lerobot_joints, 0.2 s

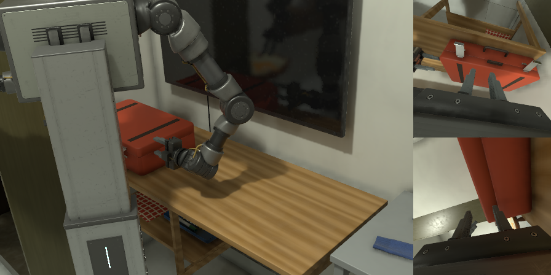R joints 0 37 -95 78 70 24 -41, 294 -196 884, 82 57 0, -5 7 -100, 47. L joints 44 36 -82 128 -47 -53 88, 365 71 986, 33 -47 -82, 82 57 0, 30. Torso joints 938. Base. Camera -1388 -179 1727, 89 -11 -44, -16 -99 -7
{"right_j1.pos": 0.4, "right_j2.pos": 37.4, "right_j3.pos": -94.8, "right_j4.pos": 78.4, "right_j5.pos": 69.8, "right_j6.pos": 24.4, "right_j7.pos": -41.4, "right_grip.pos": 42, "left_j1.pos": 43.7, "left_j2.pos": 36.3, "left_j3.pos": -82.4, "left_j4.pos": 127.9, "left_j5.pos": -47.3, "left_j6.pos": -53.3, "left_j7.pos": 88.5, "left_grip.pos": 27, "t1.pos": 937.8, "forward.pos": 0.0, "left.pos": 0.0, "turn_left.pos": 0.0}

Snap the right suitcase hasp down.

{"right_j1.pos": 0.9, "right_j2.pos": 38.4, "right_j3.pos": -95.5, "right_j4.pos": 80.6, "right_j5.pos": 69.1, "right_j6.pos": 23.1, "right_j7.pos": -42.7, "right_grip.pos": 6, "left_j1.pos": 43.9, "left_j2.pos": 35.5, "left_j3.pos": -82.7, "left_j4.pos": 127.8, "left_j5.pos": -48.0, "left_j6.pos": -53.9, "left_j7.pos": 89.5, "left_grip.pos": 0, "t1.pos": 937.9, "forward.pos": 0.0, "left.pos": 0.0, "turn_left.pos": 0.0}
